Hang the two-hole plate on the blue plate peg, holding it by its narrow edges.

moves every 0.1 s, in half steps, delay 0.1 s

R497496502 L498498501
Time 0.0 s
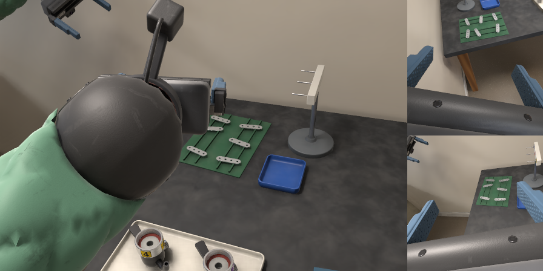C536 R486560353506532594599508491110e397568213 L422588497577546456439532427110e266608492

hold
R499498503503500501500
R503498508505502504500e505508507
R506498515509504506500e508512509
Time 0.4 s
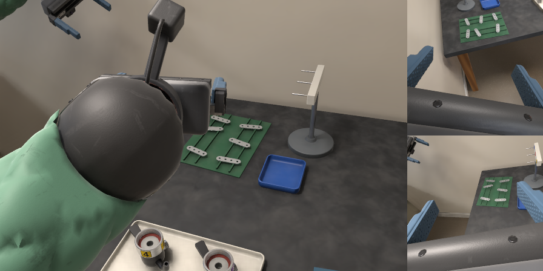C536 R486560353506531595599509491110e397568213 L422588497577546456439532427110e266608492

R508496521513504508500e509516513
R511498526517506510500e509524520
R516498530519508514500e512528524
R520500535524510517500e514534527
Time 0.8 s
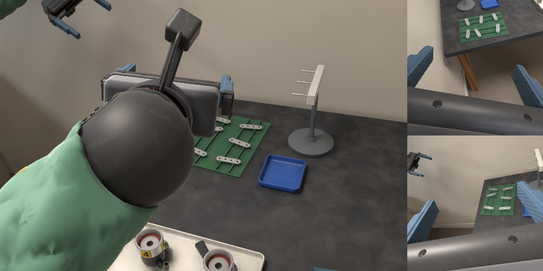C536 R489560358507522597598517489110e398571216 L422588497577546456439532427110e266607492

R524500542526510521500e516538533
R529502546528512522500e519540538
R534506549530514526500e521544544
R536510555531514527500e524548549
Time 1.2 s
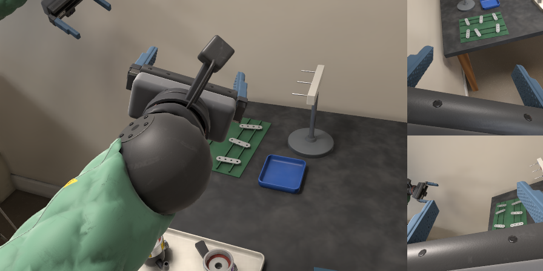C536 R495561366513505599593534486110e401578222 L422588497577546456439532427110e266607492

R541514562532516532500e529548556
R544520567531516534500e531546559
R546530573529516538500e536546565 L496498501
R546538580528518541500e539546570
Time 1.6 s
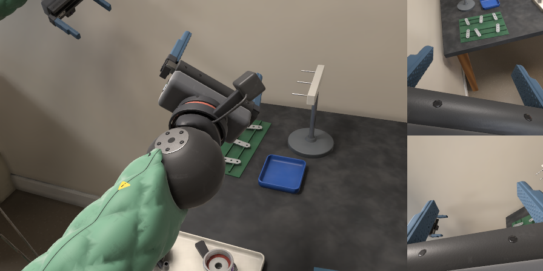C536 R504565380525487596580558487110e406588233 L422588497577546456439532427110e266608492

R544548591526518545500e542544575
R541558601521516548500e549540581
R535568610516516552500e552536586
R527580620513514554500e555532591
